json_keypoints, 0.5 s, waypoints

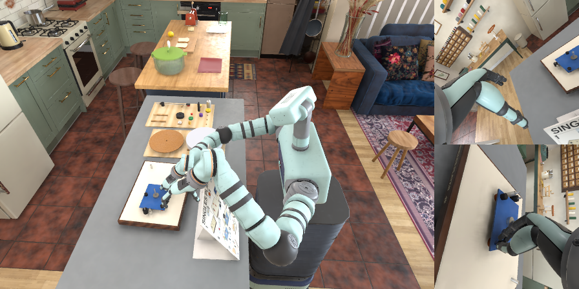R 632 37 79, 22 -41 -89, 75 65 -12, 7, tips 13 28 104, 19 43 105, 5 50 106. L 496 333 391, 0 -1 -100, -98 -20 0, 81, tips 13 10 103, 18 -89 104, 3 -90 105. Base. Camera 365 821 1089, 3 -74 -68, -100 -5 1
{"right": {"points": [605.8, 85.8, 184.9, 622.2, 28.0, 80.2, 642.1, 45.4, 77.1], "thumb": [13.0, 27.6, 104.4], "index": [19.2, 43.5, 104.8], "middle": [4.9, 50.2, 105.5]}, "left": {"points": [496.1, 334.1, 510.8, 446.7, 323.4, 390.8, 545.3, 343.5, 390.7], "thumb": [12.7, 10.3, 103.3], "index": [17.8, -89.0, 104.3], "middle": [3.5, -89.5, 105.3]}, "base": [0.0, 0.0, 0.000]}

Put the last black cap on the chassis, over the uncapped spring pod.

{"right": {"points": [605.7, 85.2, 177.0, 624.5, 29.5, 71.9, 639.5, 42.5, 69.6], "thumb": [12.8, 31.0, 103.7], "index": [19.4, 44.3, 104.9], "middle": [4.9, 46.9, 104.3]}, "left": {"points": [495.9, 333.7, 510.8, 446.7, 323.2, 390.8, 545.2, 343.4, 390.8]}}
